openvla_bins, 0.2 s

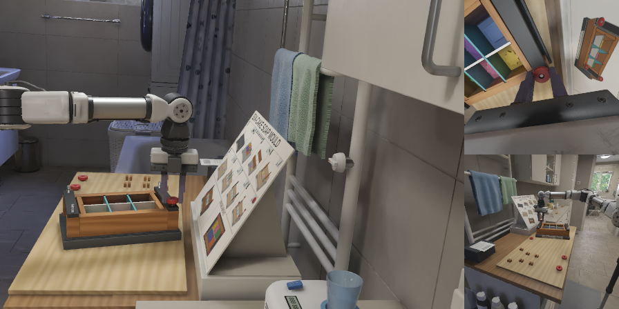R -147 106 1282, -7 96 25, 99 3 14, 29. Camera 552, 7 -97 -25

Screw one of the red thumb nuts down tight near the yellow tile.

128 128 128 121 214 150 0
